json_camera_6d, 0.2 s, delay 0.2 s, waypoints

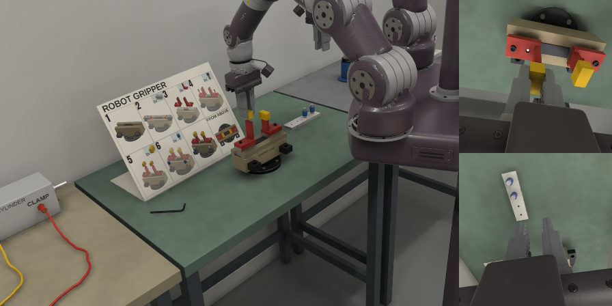R 301 -347 1599, 11 87 48, 64 31 -71, 19. L 50 -120 1418, 12 88 46, 75 -39 53, 16. Base. Camera 764, -12 -87 -47
{"right": {"position": [0.301, -0.347, 1.599], "rotation": [0.763, -0.388, 0.517, 0.636, 0.309, -0.707], "gripper": 0.019}, "left": {"position": [0.050, -0.120, 1.418], "rotation": [-0.648, -0.282, 0.707, 0.751, -0.386, 0.535], "gripper": 0.016}, "base": [0.000, 0.000, 0.000]}

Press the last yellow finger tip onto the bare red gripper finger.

{"right": {"position": [0.300, -0.346, 1.598], "rotation": [0.762, -0.391, 0.517, 0.637, 0.307, -0.707], "gripper": 0.019}, "left": {"position": [0.052, -0.119, 1.422], "rotation": [-0.645, -0.287, 0.709, 0.754, -0.389, 0.529], "gripper": 0.000}, "base": [0.000, 0.000, 0.001]}
